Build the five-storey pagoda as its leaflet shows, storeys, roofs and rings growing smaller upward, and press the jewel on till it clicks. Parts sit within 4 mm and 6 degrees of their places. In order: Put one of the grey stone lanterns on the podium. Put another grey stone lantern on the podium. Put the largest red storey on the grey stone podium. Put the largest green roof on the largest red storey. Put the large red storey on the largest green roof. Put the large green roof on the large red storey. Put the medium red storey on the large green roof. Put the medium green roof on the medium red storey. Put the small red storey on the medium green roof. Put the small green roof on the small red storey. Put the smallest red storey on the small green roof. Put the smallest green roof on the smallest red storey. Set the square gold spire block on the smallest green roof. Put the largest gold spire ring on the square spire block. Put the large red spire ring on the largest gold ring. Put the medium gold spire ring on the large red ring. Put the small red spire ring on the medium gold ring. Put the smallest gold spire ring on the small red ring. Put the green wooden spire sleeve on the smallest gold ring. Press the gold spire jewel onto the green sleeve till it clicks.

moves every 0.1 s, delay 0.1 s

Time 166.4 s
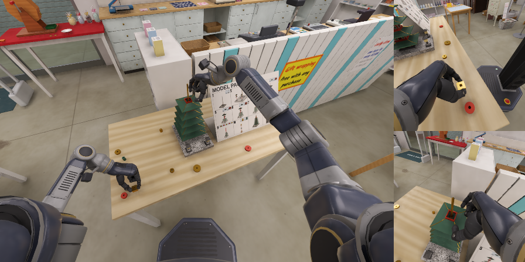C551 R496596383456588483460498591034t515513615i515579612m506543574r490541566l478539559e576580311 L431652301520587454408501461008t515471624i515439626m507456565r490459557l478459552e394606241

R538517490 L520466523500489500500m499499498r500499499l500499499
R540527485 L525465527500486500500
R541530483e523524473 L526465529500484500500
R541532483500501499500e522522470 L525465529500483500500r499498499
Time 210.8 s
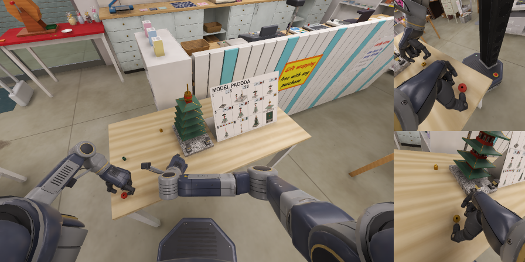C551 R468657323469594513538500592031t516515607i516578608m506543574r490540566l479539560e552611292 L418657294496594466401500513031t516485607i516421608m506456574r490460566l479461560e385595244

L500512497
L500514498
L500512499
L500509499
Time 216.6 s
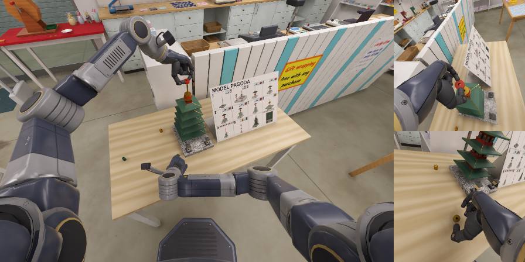C551 R468657323469594513538500593031t516515607i516578608m506543574r490540566l479539560e551611291 L488578381527594479439500420011t517472607i518438609m506455562r490457556l478458551e412555313

R502514499 L502504499
R501514499 L502505499499500501500
R501511499 L502505498
R500507499 L501506498
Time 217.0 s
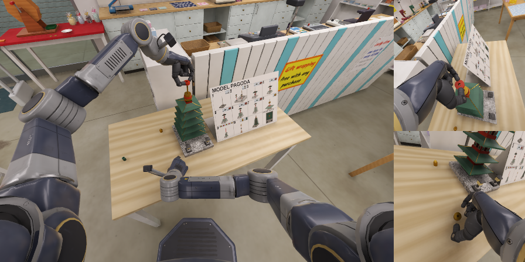C551 R468663323469594513538500592031t516515607i516578608m506543574r490540566l479539560e552613289 L488580381526594477439498420011t517472607i518438609m506455562r490457556l478458551e413556314

R500504499 L500510499
L501516499
R501501499 L501519499
L501519499
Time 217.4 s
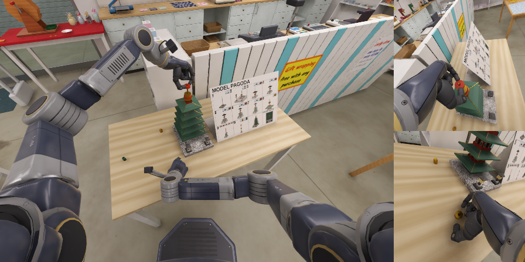C551 R468664323469594513538500592030t516515607i516578608m506543574r490540566l479539560e552613289 L489586381526594477439498420011t517472607i518438608m506455562r490457556l478458551e413560313

L501515499
L500510498
L500505498
Le500497501
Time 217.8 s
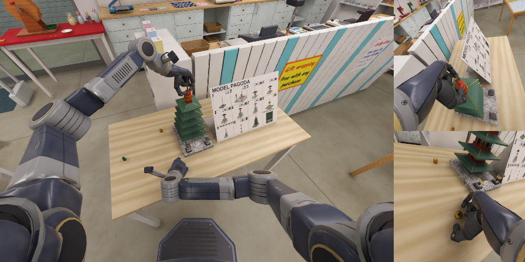C551 R468665323469594513538500592030t516515607i516578608m506543574r490540566l479539560e552613289 L488592381527594477439498420011t517472607i518438608m506455562r490457556l478458551e412563312

Rt500500499
hold
hold
Rt501508500i501492500 Lt499498499i501507497
Rt501512500i501488500 Lt500499500i500501500
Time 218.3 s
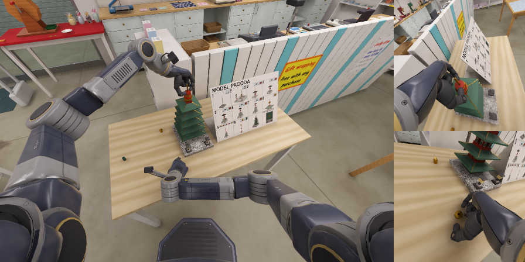C551 R468664323469594513538500593030t516516607i516578608m506543574r490540566l479539560e552613289 L488591381527594478439498420011t517472607i518438608m506455562r490457556l478458551e412562313

Ri501488500 Lt500502500i500499500
Rt500508500i501488500 Lt500503500i500497500
Ri501495500 Lt499505501i499496500
Rt500503500i501495500 Lt499508501i499490499m500501503r500501502l500501501
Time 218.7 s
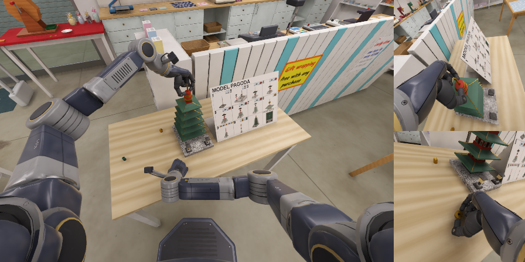C551 R468665323469594513538500592010t517528607i518564608m506543574r490540566l479539560e552613289 L488592381526594477439498420014t517474607i518436608m506455562r490457556l478458551e412562312

Rt500504500i500499500 L501499499t498511502i498483499m500501506r500502504l500500503
Rt499497499i500496498r500500499l500500499 Lt499507500i499487499r500501503l500501504
Rt500500497i501493496m500500497r500500497l501500497 Li499494499m500500506r500501506
Rt500501498i501492497 Lm500500506l501502504
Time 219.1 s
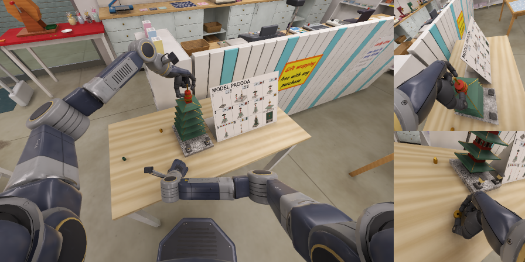C551 R468665323469594513538500592008t517529606i518561608m506543574r490540566l478539559e552613289 L489592381526594477439498420032t515485608i516420607m506456568r490459560l478459555e412562312

Ri501496499m500500497r500500497 L499496500i500501500r500501505
Ri500497500m500500497r500500497l501500497 L495490503m500501503r500501503l501501503
Rt500502500i500500501m500500497r500500497 L491487504r500500502
Rm500500497r500500497 L487488503r500500501l500500502
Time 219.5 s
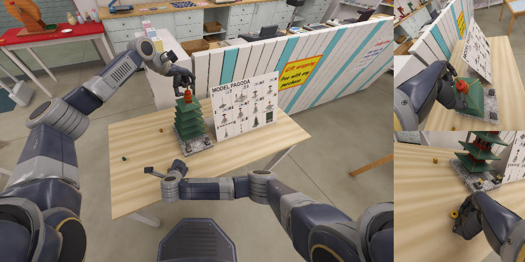C551 R468665322469594513538500592003t517531605i519555606m507543570r490540562l479539556e552613289 L487589382526594478439498420031t515484608i516421607m506456574r490460565l479461558e412560313

Rt500502501i499505502m500500505r500500505l500500504 L481496498500498500500l500500501
Rt500503500r499501505l499501504 L477508492500497500500
L473520485500496500500
Rt500502501r500500502l500500502 L470528480500495500500e470520475
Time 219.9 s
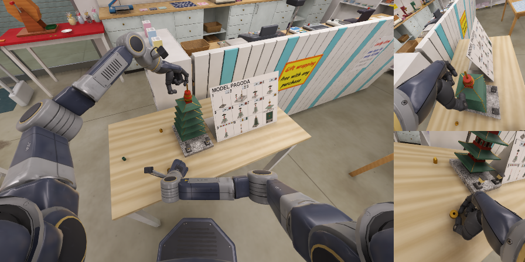C551 R468665322469594513538500592002t517533606i518558607m507543572r490540564l479539558e552613289 L479589381527594478441498419031t515484608i516421607m506457574r490460566l479461559e407562310

Rr500500501 L468531478500494500500e469521470
Rt500500501 L468532477500493500500e472524467
R501497499 L468532476500492500500e475524465
R501493500 L467531476500491500500e477522462
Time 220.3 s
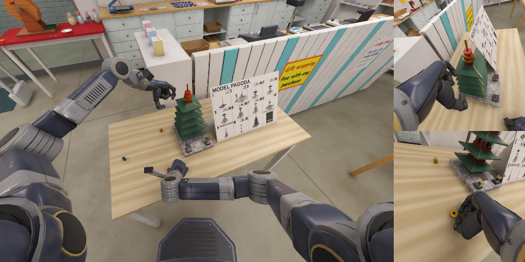C551 R468664322469594513538500593001t517535606i518560608m507543574r490540566l479539560e552613289 L464604371530594482451498413031t515484608i516421607m506457574r490460566l479461559e391574293

R501485501 L466530476500491500500e480521460
R502476504e501493509 L465529475501491500500e484521459
R502467509e502490513 L465529476500491500500e487520458
R503458515e501487516 L464528476500491501500e491519459
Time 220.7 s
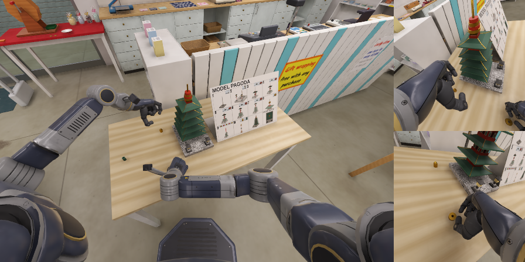C551 R468657324469594513538500592002t517535606i518560608m507543574r490540566l479539560e553611293 L448618361532594487464500407031t515484608i516421607m506457574r490460566l479461559e384583274

R504453520e501485518 L464527477500492501500e494518458
R505451522e500482519 L463527477500492500500e498516459
R505451523500499500500e501480519 L462527478500492500500e501515460
R505452524500496500500e503479519 L462527478500493501500e503514463
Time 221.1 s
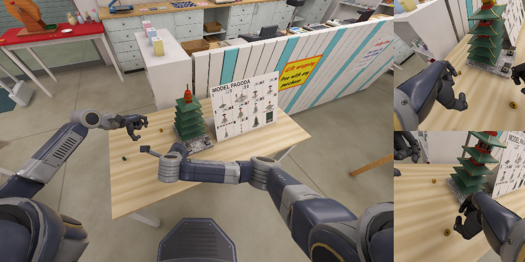C551 R470636333469594513538500593002t517535606i518560608m507543574r490540566l479539560e553603301 L432630352534594491476500403031t515484608i516421607m506457574r490460566l479461559e383591255

R506452524500493500500e506478519 L463527479500493501500e505513466
R506451525500492500500e507476518 L463527480500494500500e507511470
R506452526500491500500e507475517 L465525481500496500500
R506453527500489500500e509475515 L470523483
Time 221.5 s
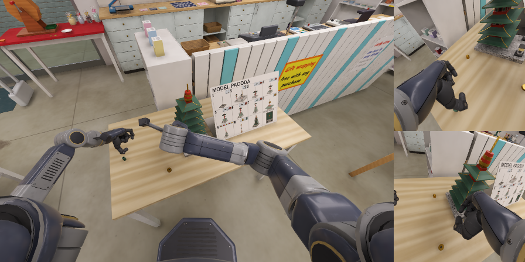C551 R472615344467594509528500596002t517535606i518560608m507543574r490540566l479539560e555592309 L415643343534594495486500401031t515484608i516421607m506457574r490460566l479461559e386596241

R507453527500488501500e509474514 L477520487500499501500
R508453528500488501500e508472513 L484518491
R508455530500488500500e506472512 L491515495
R509457533500488500500e504473510 L497511497
